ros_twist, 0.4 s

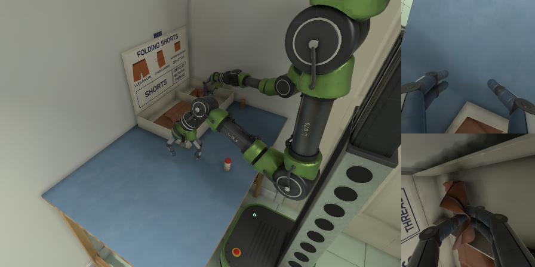R 679 -389 70, 57 0 -82, -82 -1 -57, 0, tips 0 -11 144, 12 3 146, -12 4 146. L 428 209 161, 0 1 -100, 91 42 0, 70, tips 0 45 146, 12 -43 147, -12 -43 147. Base. Camera 46 737 822, 39 -66 -65, -85 -52 2

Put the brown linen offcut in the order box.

right_twist: {linear: {x: -0.047, y: 0.000, z: -0.049}, angular: {x: 0.00, y: 0.00, z: 0.00}}
right_gripper: {position: 0.000}
right_thumb: {thumb_x: 0.000, thumb_y: 0.000, thumb_z: 0.000}
right_index: {index_x: 0.000, index_y: 0.000, index_z: 0.000}
right_middle: {middle_x: 0.000, middle_y: 0.000, middle_z: 0.000}
left_twist: {linear: {x: 0.000, y: 0.000, z: 0.000}, angular: {x: 0.00, y: 0.00, z: 0.00}}
left_gripper: {position: 0.070}
left_thumb: {thumb_x: 0.000, thumb_y: 0.000, thumb_z: 0.000}
left_index: {index_x: 0.000, index_y: 0.000, index_z: 0.000}
left_middle: {middle_x: 0.000, middle_y: 0.000, middle_z: 0.000}
cmd_vel: {linear: {x: 0.000, y: 0.000}, angular: {z: 0.000}}
